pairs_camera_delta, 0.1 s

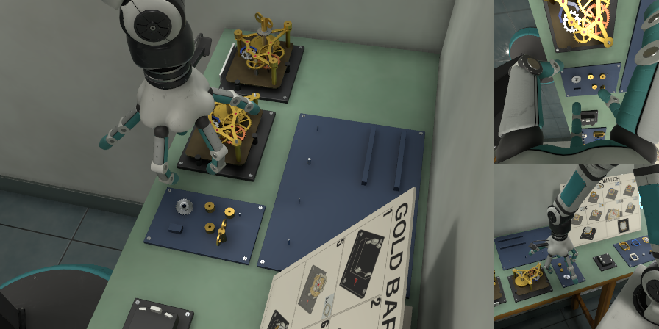R -89 -22 809, 6 62 78, 25 75 -61, 80, tips 0 -45 147, 112 -36 129, 29 40 147, -29 40 147, -113 -37 129. Base. Camera 711, -6 -62 -78

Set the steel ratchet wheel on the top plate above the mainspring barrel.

position x=-3 y=+8 z=-4 rotation rx=+0.4 ry=+4.8 rz=+6.1 grip=-9 thumb thumb_x=+0 thumb_y=+5 thumb_z=-4 index index_x=+0 index_y=+0 index_z=+0 middle middle_x=-3 middle_y=-4 middle_z=+0 ring ring_x=+3 ring_y=-3 ring_z=+0 little little_x=+0 little_y=+0 little_z=+0 | base forward=+0 left=+0 turn_left=+0.0
